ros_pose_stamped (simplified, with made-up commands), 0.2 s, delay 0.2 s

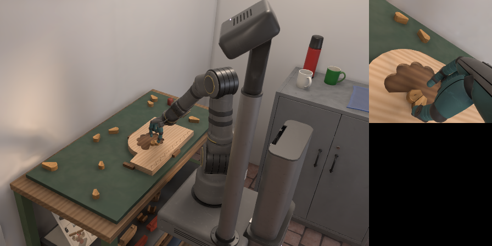R 399 -143 77, 5 13 -99, 93 -36 0, 25, tips 13 14 105, 12 65 106, 6 38 59. Base. Camera -278 924 948, 38 -76 -53, -87 -49 7
pose: {position: {x: 0.3989, y: -0.1435, z: 0.0767}, orientation: {x: -0.822, y: -0.565, z: -0.058, w: 0.038}}
gripper: {position: 0.0246}
thumb: {thumb_x: 0.0126, thumb_y: 0.0138, thumb_z: 0.1046}
index: {index_x: 0.0122, index_y: 0.0646, index_z: 0.1059}
middle: {middle_x: 0.0056, middle_y: 0.0375, middle_z: 0.0589}
base: {forward: 0.0000, left: 0.0000, turn_left: 0.000}

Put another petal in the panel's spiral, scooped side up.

pose: {position: {x: 0.4589, y: -0.0655, z: 0.0933}, orientation: {x: -0.774, y: -0.630, z: -0.043, w: 0.034}}
gripper: {position: 0.0493}
thumb: {thumb_x: 0.0125, thumb_y: -0.0022, thumb_z: 0.1046}
index: {index_x: 0.0122, index_y: 0.0811, index_z: 0.1054}
middle: {middle_x: 0.0056, middle_y: 0.0369, middle_z: 0.0620}
base: {forward: -0.0001, left: 0.0000, turn_left: 0.000}
